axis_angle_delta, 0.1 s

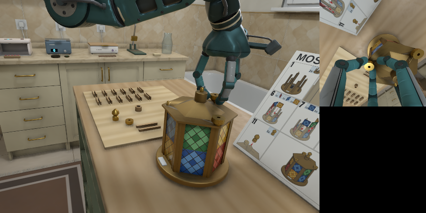R 430 -413 162, 0 0 -100, -98 20 0, 27, tips 0 -22 151, 18 10 152, -19 11 152. Base. Camera -7 -637 324, 68 63 -39, 70 -71 7

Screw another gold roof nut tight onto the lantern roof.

position: 0.6 -0.6 0.4; rotation: 0.63 -0.29 -0.72 0.2; gripper: 2.9; thumb: 0.0 0.0 0.1; index: 0.1 0.0 0.0; middle: 0.0 0.0 0.0
base: 0.0 0.0 0.0
